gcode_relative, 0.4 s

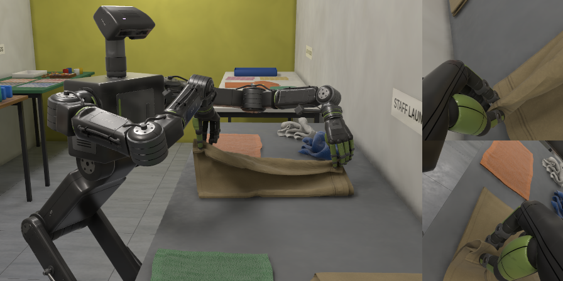R 255 128 150, -1 -1 -100, -45 89 0, 0, tips 16 32 124, 21 48 125, 8 48 126, -13 47 122, -28 49 110. L 608 368 88, 13 8 -99, -55 84 0, 1, tips 15 -37 125, 21 -55 127, 1 -50 127, -12 -47 122, -27 -49 110. Base. Camera 1175 -1105 539, -56 79 -24, 81 58 -1

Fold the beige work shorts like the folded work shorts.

T1 G91 G1 X-0.1 Y0.2 Z0.0 A0.0 B0.0 C0.0 S0.0
T2 G91 G1 X13.9 Y-22.7 Z0.6 A0.0 B0.0 C0.0 S0.0
M100 (base) -14.2 23.2 -0.1
